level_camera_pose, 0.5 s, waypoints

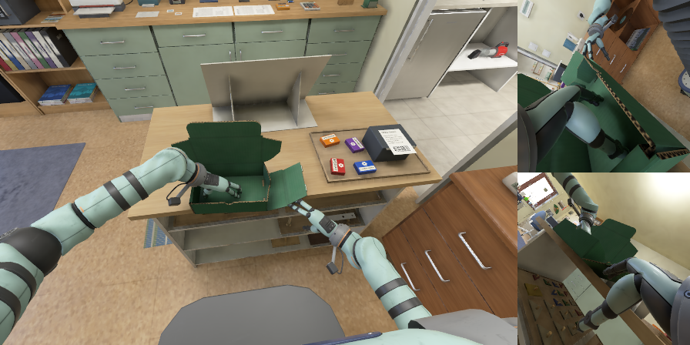R 125 607 300, -53 68 51, -49 -73 47, 81, tips 13 -10 103, 18 87 105, 4 89 105. L -109 579 354, 1 99 16, -100 2 -4, 81, tips 12 11 103, 18 -89 104, 3 -90 105. Base. Head -8 50. Camera 1451, 1 79 61, 100 -1 0
R531652325447568551451427547081t500500500i500500500m500500500 L473645339501599516400502496081t500500500i500500500m500500500 B500500500 E500500

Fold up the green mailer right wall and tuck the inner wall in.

R529643336448584511418446519081t500499500i500502499m499500500 L473647339501599515400502496072t506495501i500498499m502499501
